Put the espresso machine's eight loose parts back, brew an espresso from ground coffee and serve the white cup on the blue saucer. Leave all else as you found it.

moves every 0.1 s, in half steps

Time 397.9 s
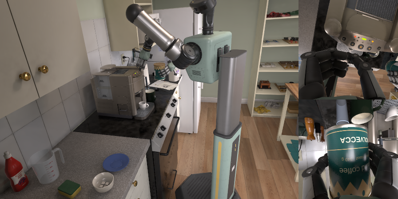C524 R513633697409541497504500400092t500445645i523554647m500555646r477553647e647565698 L476598616463592512511491599000t500500645i523489608m500489609r477489608e481502544

R452560572500528500500 L495536458517442481500
R455556569500538500500e424526513 L497536455514442481500
R459554568500544500500 L503534454514444481500
R459554571500548500500 L503534454513442482500
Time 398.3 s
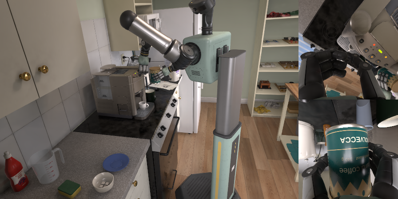C524 R502647713412541522476500403092t500445645i523554647m500555646r477553647e631571701 L476606607473596509466482592000t500500645i523489608m500489609r477489608e474509537

R459554573499550499500 L499534456510440482500e474528475
R458554575499550499500 L499536456507440483500
R458554575501548499500 L497536458506440484500
R461552578501548499500 L499536456506440484500
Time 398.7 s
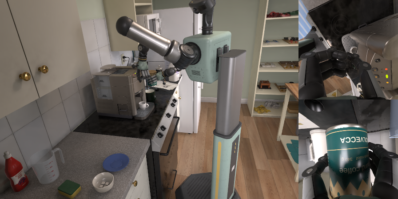C524 R493659731425542551443499418092t500445645i523554647m500555646r477553647e613581699 L475614598483598504427484566000t500500645i523489608m500489609r477489608e469516531

R464544580500548500500 L500534457505440486500
R477530584500548500500 L500536457502440486500e483530474
R491520586500546500500 L500536457502440486500e486530474
R509518572499542499500 L502534459501438487500
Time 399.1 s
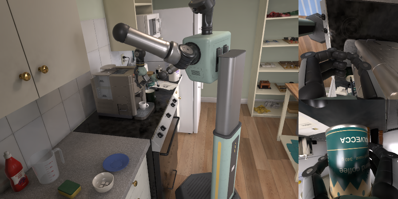C524 R488666750446542573419499441092t500445645i523554647m500555646r477553647e596591693 L475622590493600500404493526000t500500645i523489608m500489609r477489608e465523523

R520522550499536499500 L502534459498438487500
R519532527501524499500 L500534457496440489500
R510536509501512499500 L500534457495440490500
R506522500 L500536457492438491500e492530479
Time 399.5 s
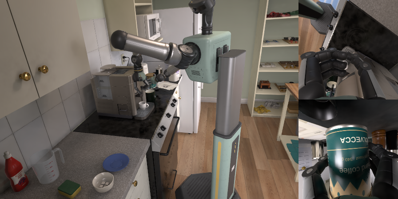C524 R491673755458543580412500453092t500445645i523554647m500555646r477553647e589598687 L475629582502600497401501486000t500500645i523489608m500489609r477489608e462531517

R504504498 L502536459492440491500e495526482
L502536459490440491500
L502534459488440492500
L502534459488440492500
